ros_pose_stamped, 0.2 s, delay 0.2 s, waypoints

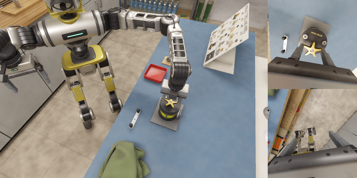R 344 -211 309, 0 0 -100, 0 -100 0, 110. L 527 331 139, 0 0 -100, 63 77 0, 58. Base. Camera 862 25 793, -57 21 -79, 36 93 -2
right_pose: {position: {x: 0.3437, y: -0.2113, z: 0.3088}, orientation: {x: -1.000, y: 0.000, z: 0.000, w: 0.000}}
right_gripper: {position: 0.1100}
left_pose: {position: {x: 0.5269, y: 0.3314, z: 0.1389}, orientation: {x: 0.337, y: 0.941, z: 0.000, w: 0.001}}
left_gripper: {position: 0.0578}
base: {forward: 0.0000, left: 0.0000, turn_left: 0.000}

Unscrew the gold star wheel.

right_pose: {position: {x: 0.3440, y: -0.2111, z: 0.3091}, orientation: {x: -1.000, y: 0.000, z: 0.000, w: 0.000}}
left_pose: {position: {x: 0.5269, y: 0.3314, z: 0.1389}, orientation: {x: 0.338, y: 0.941, z: 0.000, w: 0.001}}
left_gripper: {position: 0.0674}
base: {forward: 0.0001, left: -0.0001, turn_left: 0.000}
